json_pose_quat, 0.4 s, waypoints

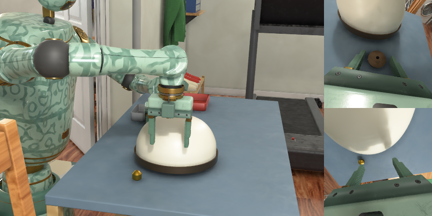R 578 -302 112, 0 0 -100, 100 -1 0, 80. L 497 14 17, 15 -83 -53, -98 -18 0, 70. Base. Camera 736 -1358 526, -16 94 -29, 98 17 2
{"right": {"position": [0.578, -0.302, 0.112], "rotation": [0.000, -0.710, -0.704, 0.003], "gripper": 0.080}, "left": {"position": [0.497, 0.014, 0.017], "rotation": [0.312, 0.672, -0.561, 0.370], "gripper": 0.070}, "base": [0.000, 0.000, 0.000]}

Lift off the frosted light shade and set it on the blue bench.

{"left": {"position": [0.498, 0.019, 0.047], "rotation": [0.309, 0.672, -0.564, 0.368]}}
